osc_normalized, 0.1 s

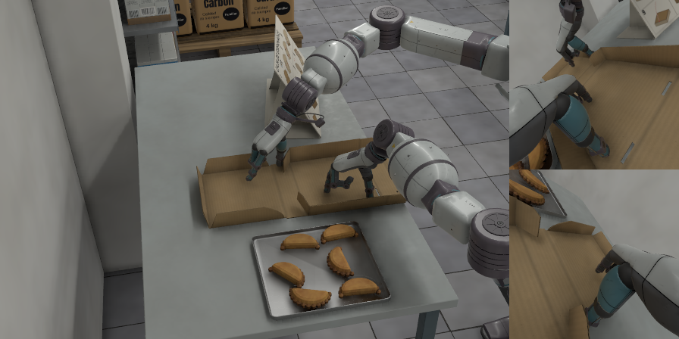R 912 -231 35, 17 -10 -98, 85 52 10, 72, tips 21 -7 153, 22 117 156, 9 54 93. L 688 -86 20, 0 0 -100, -89 45 0, 72, tips 21 5 154, 21 -121 154, 8 -54 92. Base. Camera 1153 1310 1195, -11 -79 -60, -98 17 -5

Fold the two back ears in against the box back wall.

[-0.056, 0.030, 0.000, 0.000, 0.000, 0.000, -0.22, 0.000, 0.000, 0.000, 0.000, 0.000, 0.000, 0.000, 0.000, 0.000, 0.000, 0.000, 0.000, 0.000, 0.000, 0.000, -0.17, -0.003, 0.010, 0.001, 0.000, 0.000, 0.000, 0.000, 0.000, 0.000, 0.000, 0.000, 0.000]
